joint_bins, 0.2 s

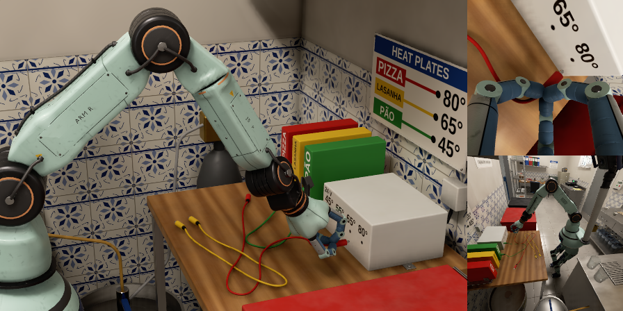R joints 7 34 109 -50 -14 109, 616 -33 63, 64 10 -76, 39 -90 20, 1, tips 0 -9 133, 4 3 130, -8 6 134. Torso joints 285. Base. Camera -13 -1258 817, 29 88 -37, 95 -31 0

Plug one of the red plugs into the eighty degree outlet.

128 131 123 127 127 129 0 128 128 128 128 128 128 128 128 128 128 128 128 128
